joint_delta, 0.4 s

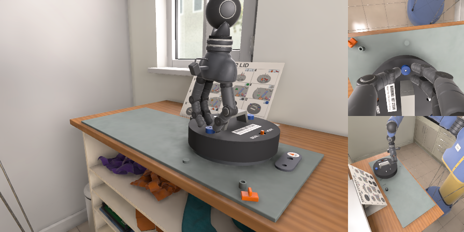R joints 113 47 -119 115 -68 11 59, 693 -259 109, -1 10 -100, -13 99 10, 23, tips 0 -24 177, 15 22 178, -15 22 178. Torso joints 717. Base. Camera 362 -701 278, 43 86 -27, 89 -45 -1

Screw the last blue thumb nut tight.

R523460467499490495070501t500500500i500500500m500500500 B500500500
